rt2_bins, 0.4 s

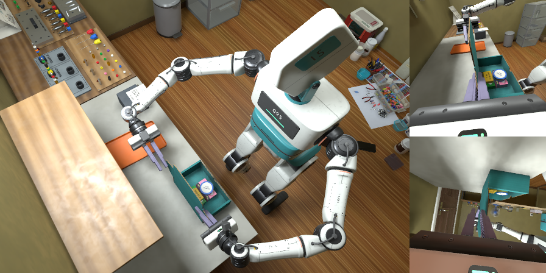R 577 -155 959, 1 95 -31, -100 1 0, 15. L 557 73 944, -2 -86 -50, -100 2 0, 2. Base. Camera 752 281 2120, -31 -34 -89, -80 60 4

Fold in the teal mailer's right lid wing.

0 109 151 124 128 128 128 145 128 128 128 128 128 128 255 128 128 128
